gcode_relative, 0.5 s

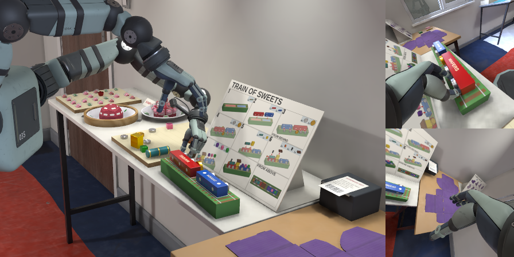R 550 -88 328, 0 0 -100, 100 0 0, 81, tips 13 -10 103, 18 89 104, 3 90 105, -11 90 102. L 504 286 66, -43 -29 -85, -57 82 1, 16, tips 11 -21 105, 12 -61 105, 5 -37 57, -8 -35 50. Base. Camera 729 -1238 685, -12 94 -33, 99 13 1

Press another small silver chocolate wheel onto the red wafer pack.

T2 G91 G1 X10.0 Y7.2 Z0.0 A0.0 B0.0 C0.0 S22.2
T2 M100 (thumb) 0.9 5.0 0.0
T2 M100 (index) 0.0 -2.2 0.0
T2 M100 (middle) 0.0 0.5 4.5
T2 M100 (ring) 0.0 1.2 4.3
